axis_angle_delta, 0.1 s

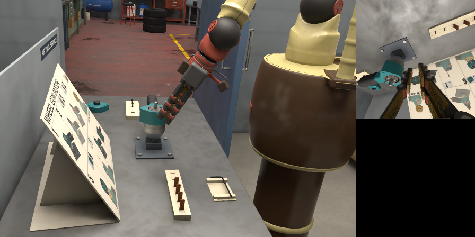R 474 309 164, 48 -3 -87, 7 100 0, 16. Base. Camera 364 1201 527, 8 -92 -39, -99 -12 8

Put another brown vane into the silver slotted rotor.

position: -1.9 4.7 -2.5; rotation: 0.06 0.00 1.00 7.0
base: 0.0 0.0 0.0
